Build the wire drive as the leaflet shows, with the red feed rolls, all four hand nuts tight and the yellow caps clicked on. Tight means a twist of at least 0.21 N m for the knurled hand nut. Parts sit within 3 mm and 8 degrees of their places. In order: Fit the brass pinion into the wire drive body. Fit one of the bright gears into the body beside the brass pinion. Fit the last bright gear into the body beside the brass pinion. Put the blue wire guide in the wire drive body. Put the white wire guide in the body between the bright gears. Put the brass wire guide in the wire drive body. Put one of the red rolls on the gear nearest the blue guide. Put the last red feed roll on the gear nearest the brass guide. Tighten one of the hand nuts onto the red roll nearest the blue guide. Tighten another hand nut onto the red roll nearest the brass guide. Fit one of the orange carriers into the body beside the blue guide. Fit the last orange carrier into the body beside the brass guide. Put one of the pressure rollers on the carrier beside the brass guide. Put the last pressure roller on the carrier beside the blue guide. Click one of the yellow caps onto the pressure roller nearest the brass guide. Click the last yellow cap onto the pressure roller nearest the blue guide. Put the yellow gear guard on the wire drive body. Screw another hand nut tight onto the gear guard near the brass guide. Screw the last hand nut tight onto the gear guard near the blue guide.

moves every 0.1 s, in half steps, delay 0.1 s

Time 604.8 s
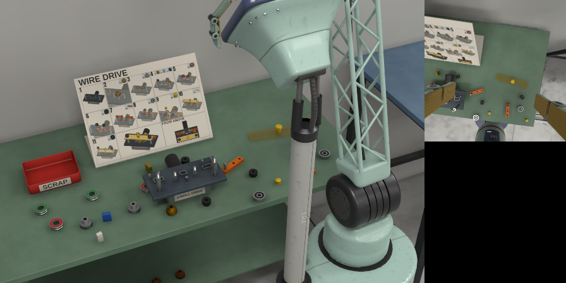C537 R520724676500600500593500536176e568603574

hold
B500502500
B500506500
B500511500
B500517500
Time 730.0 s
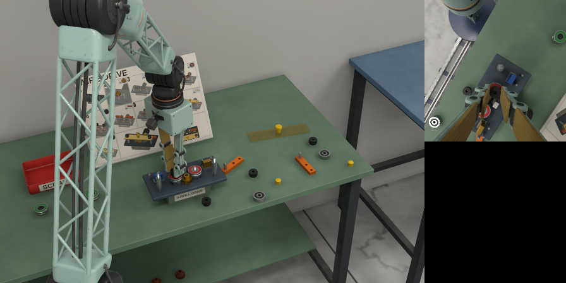C537 R463790603500600500435500576027e438620526

R500500500500580500500
R500500500500580500500
R500500500500580500500
R500500500500580500500
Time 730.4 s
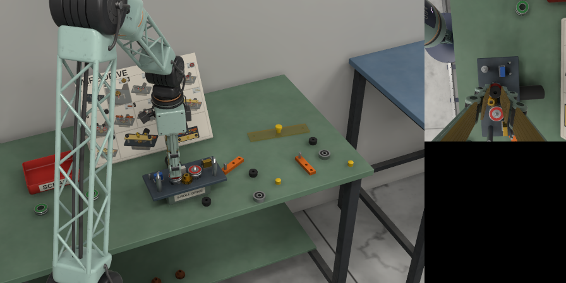C537 R463790603500600500490500600027e438620526

R500500500500580500500
R500500500500580500500
R500500500500580500500
R500500500500582500500
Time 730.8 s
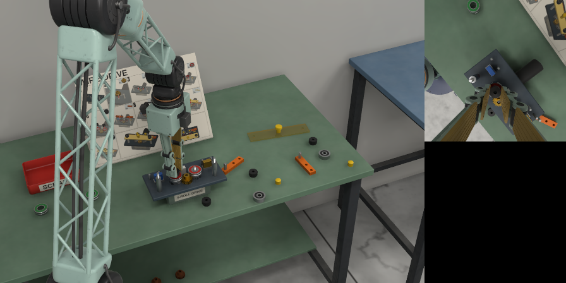C537 R463790603500600500548500587027e438620526

R500500500500580500500
R500500500500580500500
R500500500500580500500
R500500500500580500500
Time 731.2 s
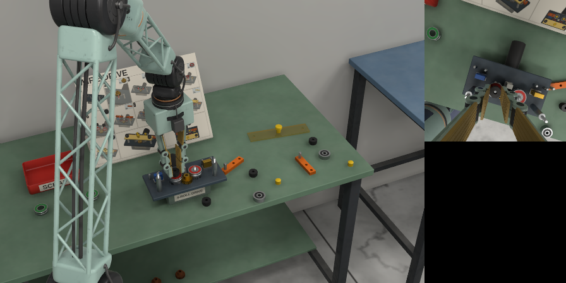C537 R463790603500600500590500544027e438620526

R500500500500580500500
R500500500500580500500
R500500500500580500500
R500500500500580500500
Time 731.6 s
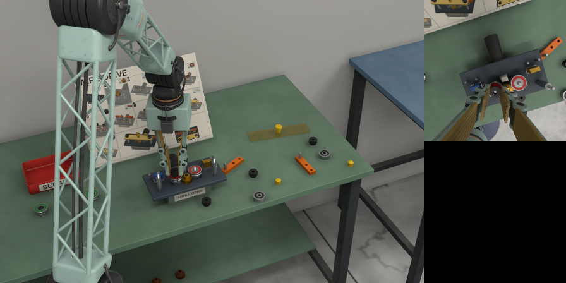C537 R463790603500600500599500485027e438620526

R500500500500580500500
R500500500500580500500
R500500500500580500500
R500500500500580500500
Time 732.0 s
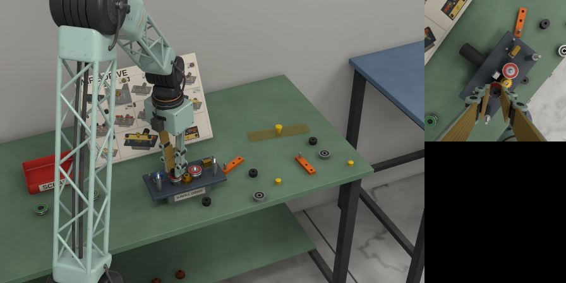C537 R463790603500600500572500431027e438620526

R500500500500580500500
R500500500500580500500
R500500500500580500500
R500500500500580500500
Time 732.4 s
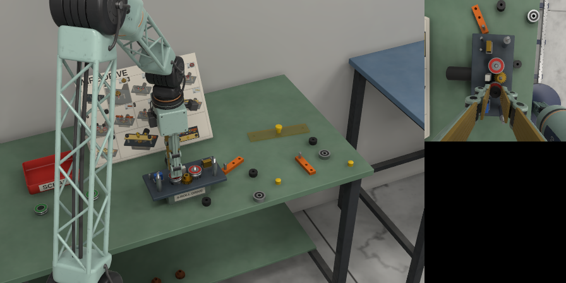C537 R463790603500600500520500402027e438620526

R500500500500580500500
R500500500500580500500
R498500501500580500500
R498500501500580500500
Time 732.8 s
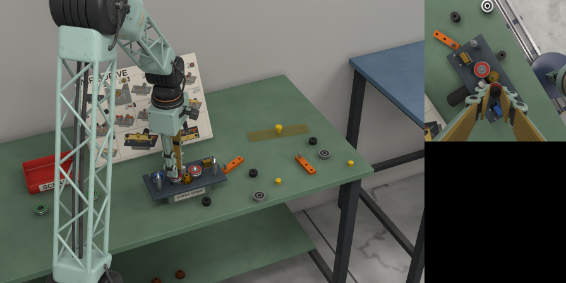C537 R463790603500600500461500408027e438620526

R500500500500580500500
R500500500500580500500
R500500500500580500500
R500500500500580500500
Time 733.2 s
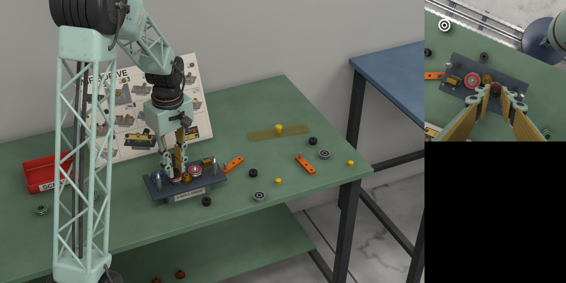C537 R463790603500600500415500447027e438620526

R500500500500576500500
R500500500500548500500
R500500500500520500500
hold
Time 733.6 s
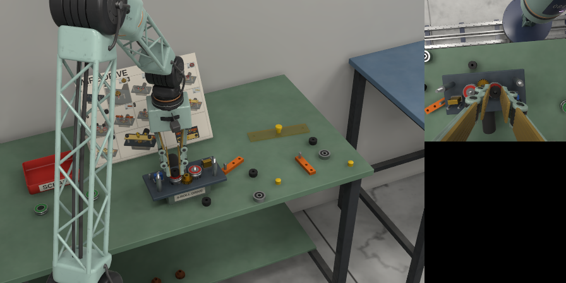C537 R463790603500600500401500486027e438620526

hold
R500500500500516500500
R500500500500528500500
R500500500500524500500
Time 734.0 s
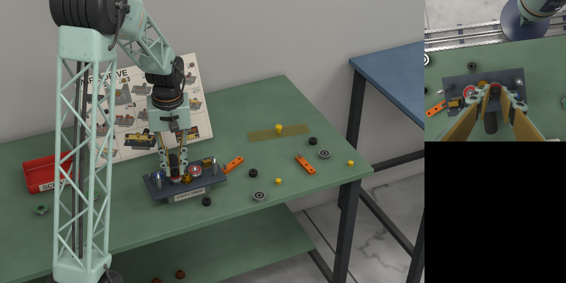C537 R463790603500600500400500492027e438620526

hold
hold
R500500500500504500515
R500500500500504500508
hold
